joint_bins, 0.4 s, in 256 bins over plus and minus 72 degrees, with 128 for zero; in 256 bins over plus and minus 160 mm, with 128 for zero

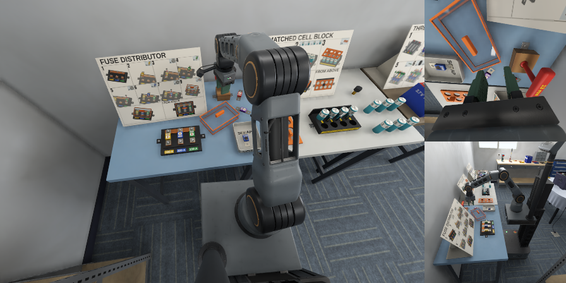R joints -8 33 83 0 64 -102, 574 75 144, 0 0 -100, 94 34 0, 34. Torso joints 498. Base. Head -4 60. Camera 6 162 649, 50 -3 -87, -7 -100 0

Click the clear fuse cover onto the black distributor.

124 117 161 128 105 111 92 128 128 128 128 128 128
